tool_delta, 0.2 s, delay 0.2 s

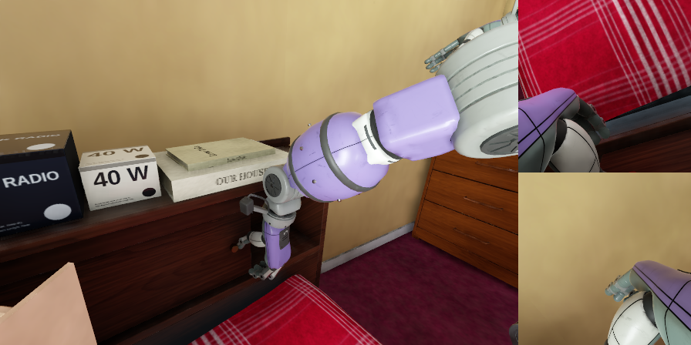R 518 -63 764, -80 60 10, 16 4 99, 96, tips 15 -12 123, 21 106 124, 4 106 125, -13 107 122. L -22 372 447, -59 63 50, -49 -77 41, 47, tips 16 -15 125, 21 -77 125, 4 -78 125, -12 -78 122. Camera 1094, 0 35 94, 100 -1 0

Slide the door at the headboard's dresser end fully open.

R500500500 L524505506499501500501t503500500i500500500m500500500r500500500
